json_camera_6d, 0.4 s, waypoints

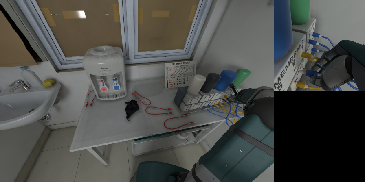R 682 75 694, -10 31 94, 99 -1 11, 7, tips 14 33 124, 22 56 126, 3 55 125. Base. Camera 1397, 0 -75 -66
{"arm": {"position": [0.682, 0.075, 0.694], "rotation": [-0.039, -0.950, 0.311, 0.994, -0.005, 0.109], "gripper": 0.007, "thumb": [0.014, 0.033, 0.124], "index": [0.022, 0.056, 0.126], "middle": [0.003, 0.055, 0.125]}, "base": [0.000, 0.000, 0.000]}

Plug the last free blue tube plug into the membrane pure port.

{"arm": {"position": [0.681, 0.069, 0.704], "rotation": [-0.007, -0.951, 0.310, 0.992, 0.033, 0.123], "gripper": 0.000, "thumb": [0.017, 0.050, 0.119], "index": [0.021, 0.044, 0.121], "middle": [0.004, 0.049, 0.123]}, "base": [0.000, 0.000, 0.000]}
